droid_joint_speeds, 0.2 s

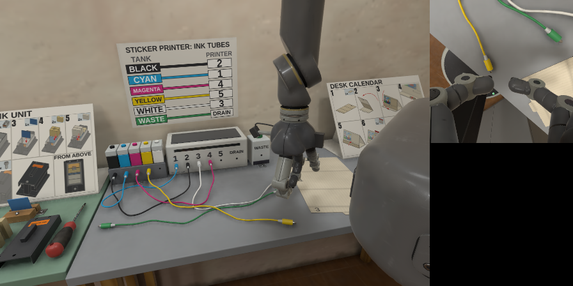R joints 17 33 -7 141 26 11 25, 353 -131 82, -2 2 -100, 17 -98 -2, 19, tips 0 -22 158, 30 124 157, 0 20 160, -30 125 157. Torso joints 833. Base. Camera 122 332 405, 67 -64 -36, -71 -71 -6

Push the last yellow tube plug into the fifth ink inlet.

[0.93, 0.14, 0.37, 0.02, 0.49, -0.18, 0.05, 0.87, 0.000, 0.000, 0.000, 0.000, 0.000, 0.000, 0.000, 0.000, 0.000, 0.000, 0.000, 0.000, 0.000, 0.000, 0.000, 0.00]
